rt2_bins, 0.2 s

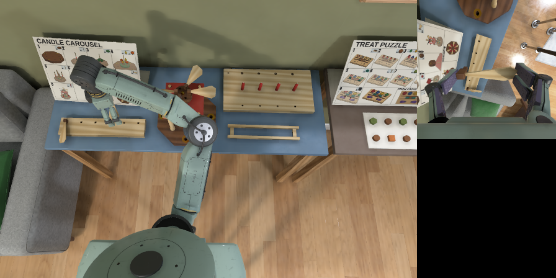R 653 243 297, 3 3 -100, -96 -29 -4, 106. Base. Camera 215 -109 1236, 33 1 -94, 2 -100 0

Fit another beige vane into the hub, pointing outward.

0 126 83 139 128 131 140 49 128 128 128
